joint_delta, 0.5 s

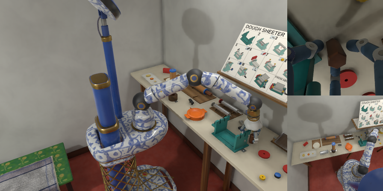R joints 26 57 -24 62 32 59 2, 583 -366 41, 19 1 -98, 55 -83 9, 41, tips 0 -29 146, 25 15 147, -25 15 147. Torso joints 479. Base. Camera -307 -1069 945, 29 81 -51, 92 -38 -7

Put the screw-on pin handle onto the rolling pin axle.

R501502501500501498499483t500508500i491495500m509495500
